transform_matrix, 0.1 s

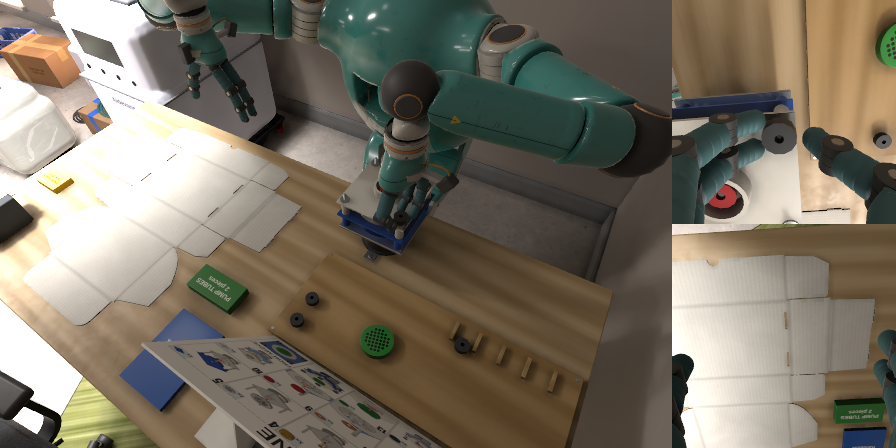R 438 -220 957, 0 0 -100, 0 100 0, 126, tips 0 -75 146, 12 74 147, -12 74 147. L 474 205 890, 0 0 -100, 99 -13 0, 26, tips 0 22 145, 12 -21 147, -12 -21 146. Base. Camera 882 392 1406, -51 -40 -77, -55 83 -7
right matrix: -1.000 0.003 0.003 0.438 0.003 1.000 0.004 -0.220 -0.003 0.004 -1.000 0.957; gripper: 0.126; thumb: 0.000 -0.075 0.146; index: 0.012 0.074 0.147; middle: -0.012 0.074 0.147
left matrix: 0.133 0.991 0.000 0.474 0.991 -0.133 -0.001 0.205 -0.001 0.000 -1.000 0.890; gripper: 0.026; thumb: 0.000 0.022 0.145; index: 0.012 -0.021 0.147; middle: -0.012 -0.021 0.146
base: 0.000 0.000 0.000

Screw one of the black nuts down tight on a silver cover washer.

right matrix: -1.000 0.003 0.003 0.439 0.003 1.000 0.004 -0.220 -0.003 0.004 -1.000 0.957
left matrix: -0.339 0.941 0.000 0.474 0.941 0.339 -0.001 0.206 -0.001 0.000 -1.000 0.890; gripper: 0.028; thumb: 0.000 0.024 0.145; index: 0.012 -0.023 0.147; middle: -0.012 -0.022 0.146
